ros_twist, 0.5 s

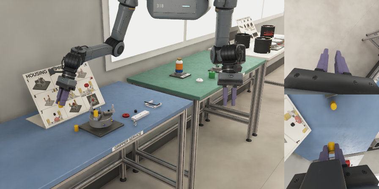R 499 -441 165, 40 -17 -90, 39 92 0, 20. L 427 330 237, 42 9 -90, 22 -98 0, 22. Base. Camera 1638 402 727, -87 -33 -36, -35 94 -1

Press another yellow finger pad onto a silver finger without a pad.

right_twist: {linear: {x: -0.200, y: 0.113, z: -0.016}, angular: {x: -0.01, y: -0.01, z: 0.08}}
right_gripper: {position: 0.000}
left_twist: {linear: {x: 0.000, y: 0.000, z: 0.000}, angular: {x: 0.00, y: 0.00, z: 0.00}}
left_gripper: {position: 0.022}
cmd_vel: {linear: {x: 0.000, y: 0.000}, angular: {z: 0.000}}
